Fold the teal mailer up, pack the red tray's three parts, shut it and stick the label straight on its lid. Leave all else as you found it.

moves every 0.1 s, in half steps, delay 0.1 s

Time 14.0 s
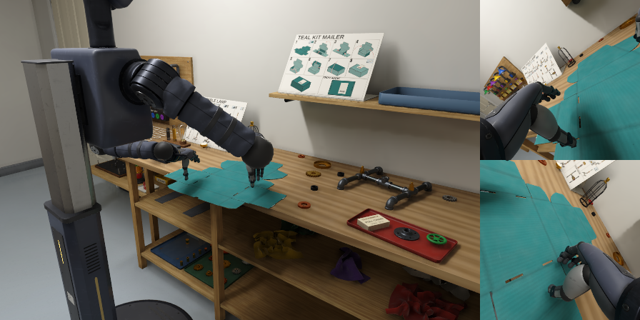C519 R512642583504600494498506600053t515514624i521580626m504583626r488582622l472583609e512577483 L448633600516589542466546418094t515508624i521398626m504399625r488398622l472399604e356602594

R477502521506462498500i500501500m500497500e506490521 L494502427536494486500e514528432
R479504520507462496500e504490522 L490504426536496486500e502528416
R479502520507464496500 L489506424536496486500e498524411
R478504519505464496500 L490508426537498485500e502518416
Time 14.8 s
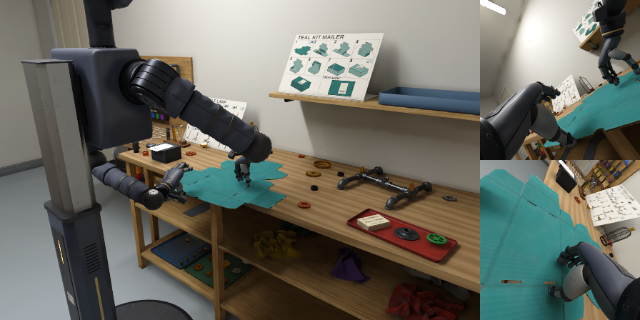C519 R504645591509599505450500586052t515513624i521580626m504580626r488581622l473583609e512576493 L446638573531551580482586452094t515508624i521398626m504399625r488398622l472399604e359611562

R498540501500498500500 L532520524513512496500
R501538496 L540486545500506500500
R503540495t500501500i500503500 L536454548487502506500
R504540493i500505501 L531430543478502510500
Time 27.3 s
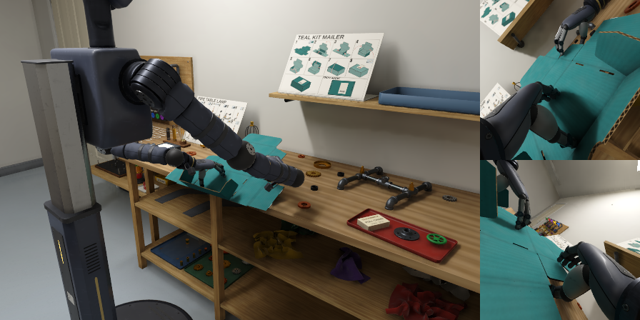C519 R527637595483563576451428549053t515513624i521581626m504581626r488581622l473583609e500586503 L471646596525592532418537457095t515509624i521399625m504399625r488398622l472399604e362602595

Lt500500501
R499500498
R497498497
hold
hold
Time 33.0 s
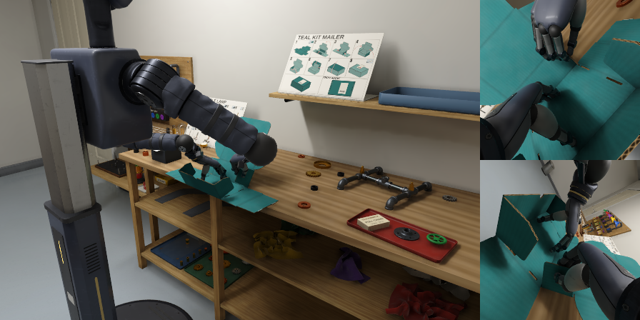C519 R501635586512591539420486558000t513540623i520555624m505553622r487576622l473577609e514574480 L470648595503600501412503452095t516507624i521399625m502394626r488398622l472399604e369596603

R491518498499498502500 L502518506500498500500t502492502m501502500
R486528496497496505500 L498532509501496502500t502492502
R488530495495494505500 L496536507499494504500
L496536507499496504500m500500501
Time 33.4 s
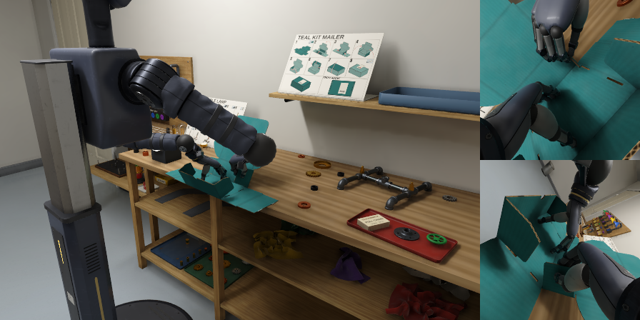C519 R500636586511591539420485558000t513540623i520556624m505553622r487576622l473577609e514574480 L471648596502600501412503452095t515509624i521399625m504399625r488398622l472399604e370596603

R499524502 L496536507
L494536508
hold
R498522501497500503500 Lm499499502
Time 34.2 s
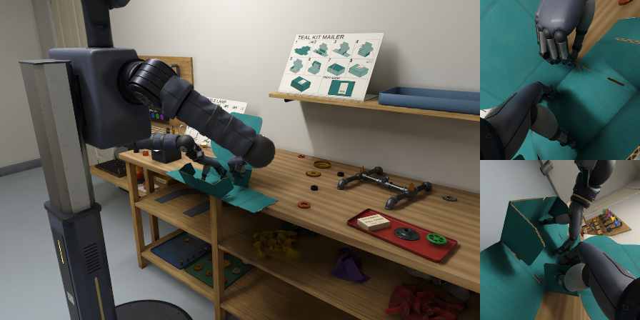C519 R499637584512592538422485560000t513541622i520557624m505553622r487576622l473577609e513575479 L471648596502600501413503451095t515509624i521399625m505400624r488398622l472399604e370596603

R486520487 Lm498498502
R488518493 L492542508t503487503m499497502
hold
Lm499496502
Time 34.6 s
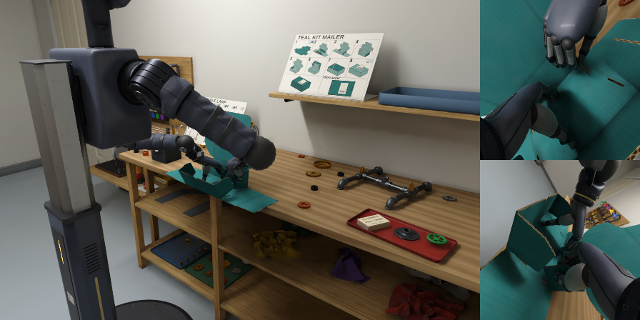C519 R497640581515592537427485566000t513541622i520556624m505553622r487576622l473577609e513575475 L471648596503600502413504451095t514509624i521399625m504401625r488398622l472399604e370596603

Lt503486503
Lm498495502
R494510502
R492516502497496505500 Lt503485502
R492524500498494507500 Lm498494501
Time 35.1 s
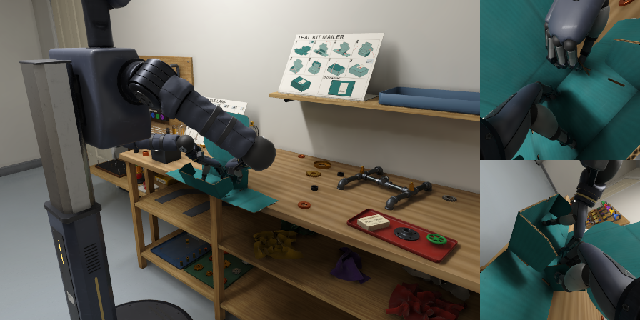C519 R496640581515592537426485566000t513541622i520556624m505553622r487576622l473577609e513575475 L471648596503600502413504451095t515509624i521399625m504400625r488398622l472399604e370596603

R494536500 L492542508
R496546501497496505500 L494540508t504485503m499494501
R496558501 L494538510t504485503m499494501
R496570501 L497534511
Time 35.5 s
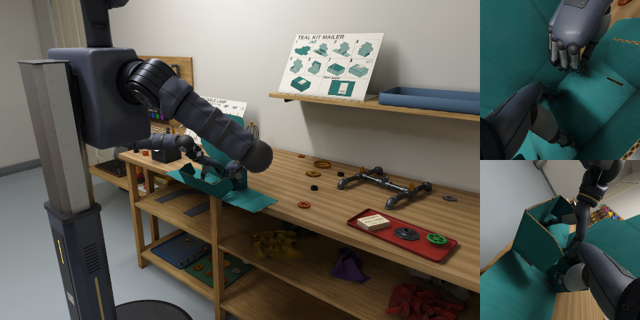C519 R496643581512592539425482564000t515542622i520556624m505553622r487576622l473577609e512577475 L471648595502600502413503451094t514507624i521399625m504398625r488398622l472399604e370596603

R496564501492498502500 L499528513
R496552501 L502516514
L502488522m498496501
L499458534497496503500t502490502
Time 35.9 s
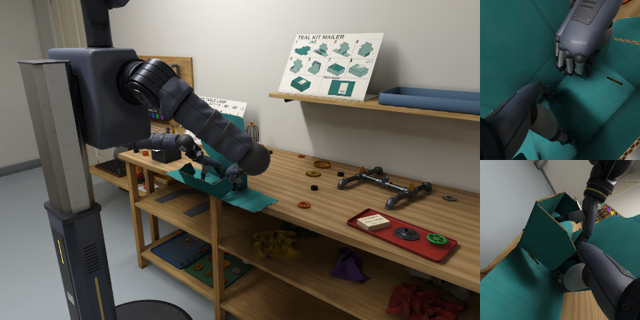C519 R496647581511592538425483564000t516544621i519556624m505553622r487576622l473577609e510579476 L470647596501600501413502451090t517502625i521399625m504395626r488398622l472399604e370596603

R496538501 L481432545494496500500t499502500m500502499e478470541
L457428554490494501500t497510498m501504499
L445432563490492501500t497511498m501503499
L442442568490492501500t498508498m501502499
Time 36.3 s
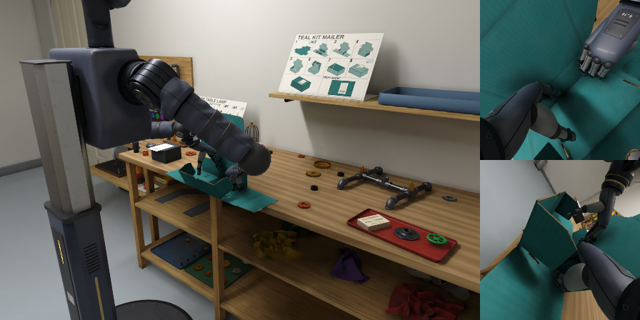C519 R496647581511592538425483564000t517544621i519556624m505553622r487576622l473577609e510580476 L464634604501600497414499448088t516501626i521399625m504398626r488398622l472399604e365591610

L439456573489490499500
L434472576489486497500
L431490579490484494500t500501500
L434508583492482494500
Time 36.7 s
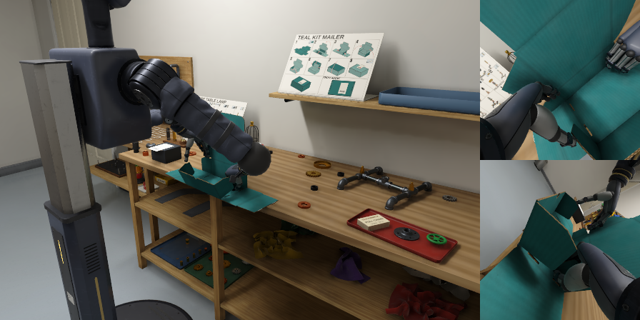C519 R496648581511592538425483564000t517544621i519556624m505553622r487576622l473577609e510579476 L450625618503599490419497442093t515507624i521399625m505400625r488398622l472399604e351584617

L450526580492482494500e439470505
L471542575493484491500m499499500
L500560566495486491500
L525568553496488493500
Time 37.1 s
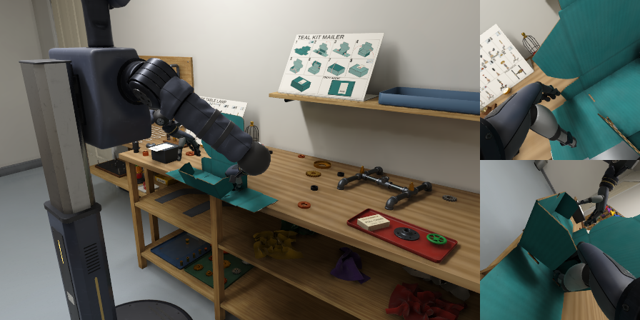C519 R496647581511592537425483564000t517544621i519556624m505553622r487576622l473577609e510579476 L441630633511598486426499432094t515508624i521399625m504399625r488398622l472399604e337578618

L546562523498490494500
L551548488499490496500
L525528454498488499500
L495512437496488499500
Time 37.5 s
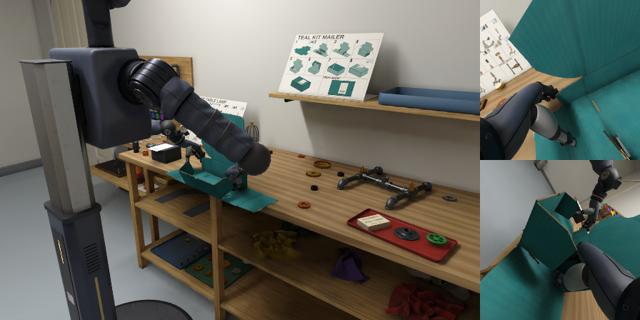C519 R496648581511592537425483564000t517544621i519556624m505553622r487576622l473577609e510579476 L449641635516598485432500427094t515508624i521399625m504399625r488398622l472399604e344585614

L488508433498496501500
L503510435500504500500
L527510441504506499500
L547510445508504498500i501501501e535530476
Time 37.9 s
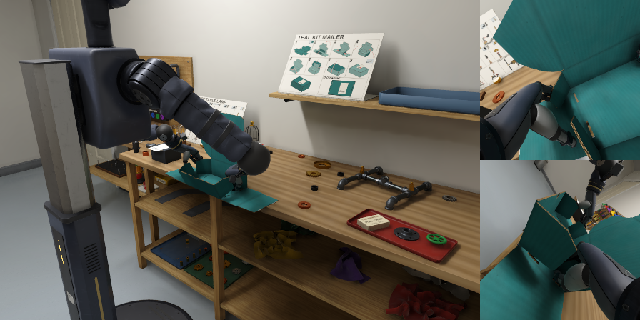C519 R496647581511592537425483564000t517544621i519556624m505553622r487576622l473577609e510579476 L447642620517598486434500425094t515508624i520398625m504399625r488398622l472399604e342590608

L554510450508502498500e542532474
L558510447505500495500i503501501e545534467
L558510447507496494500i507502501e545534460
R497538490 L559510450507494494500i510503501m501500500
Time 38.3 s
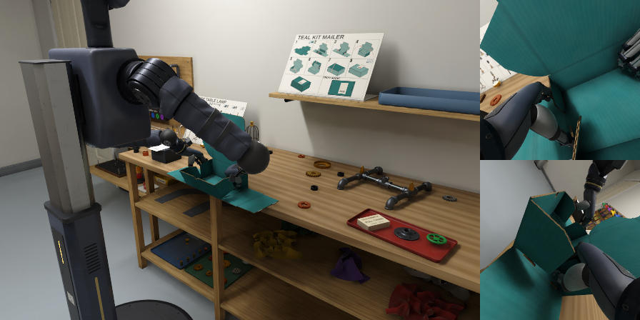C519 R496647582512592537425484565000t518543621i519558625m505552621r487576622l473577609e510579477 L455643614521598492437507422095t513508624i513397624m502398625r488398622l472399604e348596602

R493540491 L551510461505494496500
L527506492506492498500t502501500i506501500
R492538492 L506504507504494499500t502501500i503499500
R490538493 Li502498500
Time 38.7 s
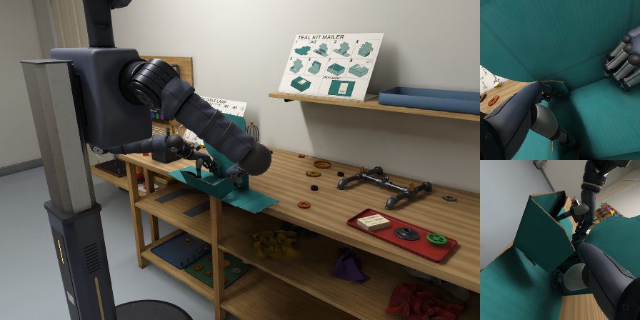C519 R496648582512592537426483565000t518545621i519560625m505553622r487576622l473577609e510579477 L463644607524597497442512419092t515507624i524402626m504399625r488398622l472399604e356601595

R492538492 Li501497500
hold
L501502504i500497499
Li499497499
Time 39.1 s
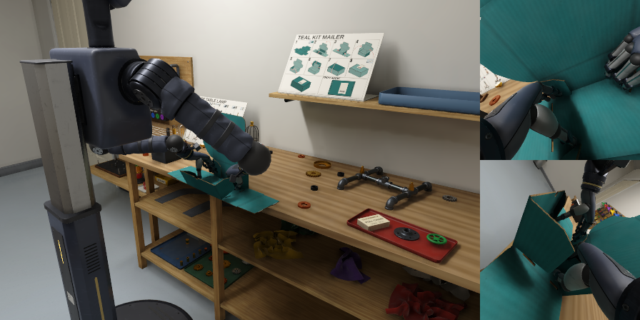C519 R496648582512592537426483565000t518545621i519560625m505553622r487576622l473577609e510579477 L463644607524597498442513419093t516507625i525400626m504399625r488398622l472399604e356601594

L502492501501502502500t500507498i499492497m500495500r500495500l500497498
L505472496502506506500t499508497i498489496
R493538490 L507444490502512508500t499508497i498489496
R495538489496498501500 L507422481503516512500t499506498i498490496
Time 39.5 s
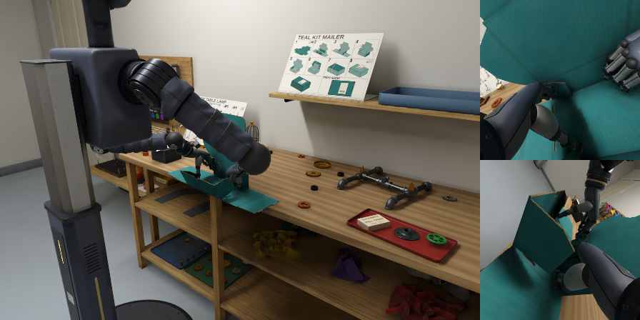C519 R496648582512592537426483565000t518545621i519560625m505553622r487576622l473577609e510579477 L463639606522598498440512421096t516512623i523397625m504395625r487393622l472398604e357601595

R494538487 L501424465506522515500i498492497
R496538487 L491444444507526519500e525488522
R498538484 L482474428508526521500t501499500i500501500e520494511
R500538484494498502500 L476500420510526520500t500496501i501505502
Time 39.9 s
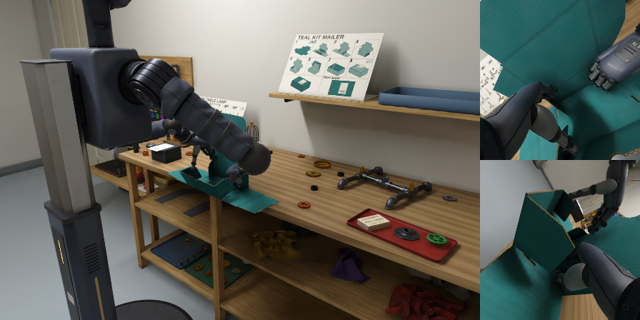C519 R496648582512592538426483565000t518545621i519560625m505553622r487576622l473577609e510579476 L461625597511599500427508432096t515517621i520389622m504394625r487393622l472399604e361598600

L475528424509524518500
R500538484 L481552441506518515500t500497501
L493568467503510510500
R500538484 L507574494501504504500t500499501
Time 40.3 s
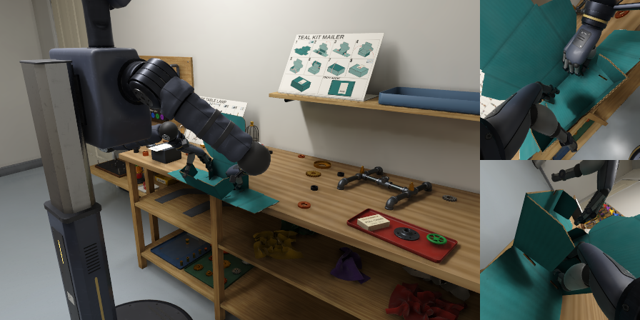C519 R497648582511592538426482565000t518546621i519560625m505553622r487576622l473577609e510580476 L456632583500600506417503445096t515513622i521394624m504394625r487393622l472399604e362600597

R500540484496498499500 L521560517
L536532532
R500540484497498497500e495506497 L535508538e522490519
R497542482500498494500 L523502539
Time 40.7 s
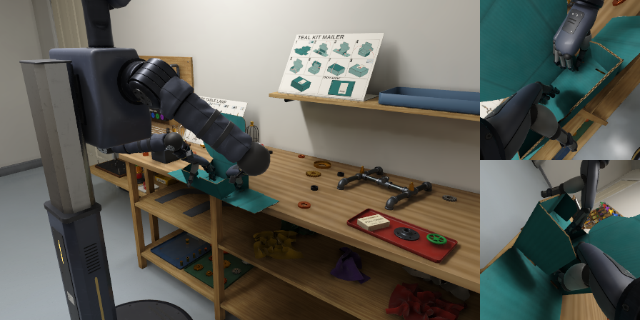C519 R497648582512592538427482566000t518546621i519560625m505554622r487576622l473577609e510580476 L459642585499600506416502445096t515513623i521394624m504394625r487393622l472398604e363601596

R497542482505498488500 L501506541
R495542481510498483500 L479508545
R493544481513498478500 L468506548t498496501
R491544484514498477500 L465504545501500498500
